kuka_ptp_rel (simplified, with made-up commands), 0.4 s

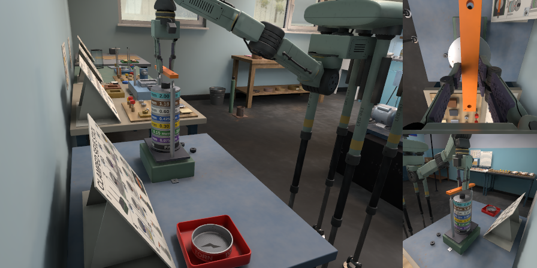R joints -16 114 83 41 -102 -112 62, 857 -70 384, 0 0 -100, 100 0 0, 28. Torso joints 617. Base. Camera 1114 874 525, -36 -86 -37, -93 37 5

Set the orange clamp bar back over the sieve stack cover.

PTP_REL {A1 -2.13, A2 -1.66, A3 -0.78, A4 4.36, A5 0.14, A6 1.50, A7 -2.10}
GRIP(21.7)
